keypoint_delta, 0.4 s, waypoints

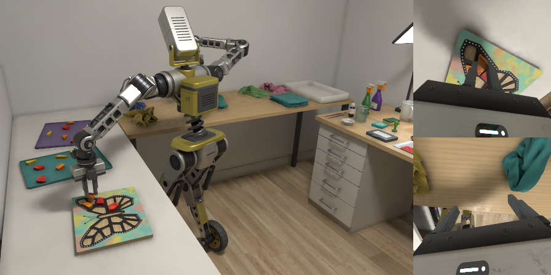R -70 492 2159, 0 100 0, 70 0 72, 110. L -419 699 1099, -1 100 0, 82 0 58, 22. Base. Camera 750, 1 39 92, 100 -1 0

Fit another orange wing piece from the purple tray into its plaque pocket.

R499500500 L501505499483500488518500513
